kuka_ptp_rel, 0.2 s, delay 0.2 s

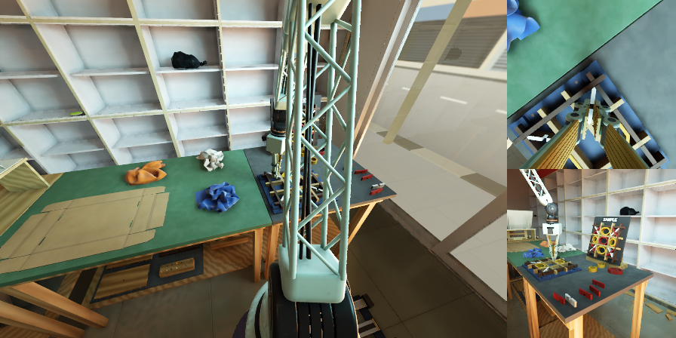R joints 51 28 122 0 30 -62, 425 -478 66, 0 0 -100, 19 -98 0, 8. Torso joints 28. Base. Camera 37 145 651, 52 -60 -61, -75 -66 0

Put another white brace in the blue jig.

PTP_REL {A1 0.00, A2 0.50, A3 0.04, A4 0.00, A5 -0.50, A6 0.00}
GRIP(0.0)
